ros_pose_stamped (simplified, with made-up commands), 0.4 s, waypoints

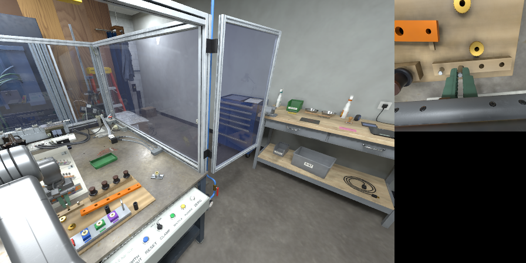R 721 -15 71, 0 0 -100, 0 100 0, 8. Base. Camera -104 -68 707, 61 -67 -42, -74 -67 0
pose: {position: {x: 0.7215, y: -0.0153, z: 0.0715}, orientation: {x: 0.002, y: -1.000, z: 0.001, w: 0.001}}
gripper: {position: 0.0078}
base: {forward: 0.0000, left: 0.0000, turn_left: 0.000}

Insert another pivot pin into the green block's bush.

pose: {position: {x: 0.5757, y: -0.0706, z: 0.1034}, orientation: {x: 0.002, y: -1.000, z: 0.001, w: 0.002}}
gripper: {position: 0.0000}
base: {forward: 0.0000, left: -0.0001, turn_left: 0.000}
